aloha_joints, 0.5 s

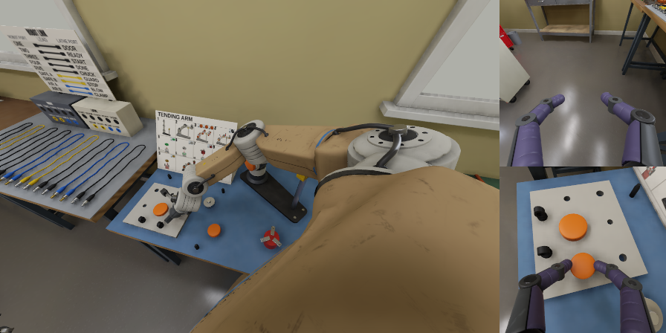R joints 67 15 -106 75 -33 -39 -147, 516 -114 37, 56 11 -82, 20 -98 0, 32, tips 0 -24 145, 0 24 146. L joints 67 33 -101 83 -60 -76 -95, 520 400 113, 65 56 -52, 64 -76 -2, 56, tips 0 36 146, 0 -36 146. Torso joints 546. Base. Head -49 47. Camera 72 -59 663, 45 -52 -73, -75 -66 0
[1.170, 0.577, -1.769, 1.455, -1.043, -1.324, -1.660, 0.44, 0.000, 0.036, 0.146, 0.000, -0.036, 0.146, 1.171, 0.266, -1.843, 1.304, -0.570, -0.688, -2.573, 0.25, 0.000, -0.024, 0.145, 0.000, 0.024, 0.146, 0.546, 0.000, 0.000, 0.000, -0.855, 0.819]

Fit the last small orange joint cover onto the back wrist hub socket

[1.169, 0.577, -1.768, 1.455, -1.043, -1.324, -1.660, 0.44, 0.000, 0.036, 0.146, 0.000, -0.037, 0.147, 1.263, 0.378, -1.787, 1.357, -0.628, -0.613, -2.557, 0.14, 0.000, -0.002, 0.136, 0.000, -0.011, 0.131, 0.546, 0.000, 0.000, 0.000, -0.853, 0.819]
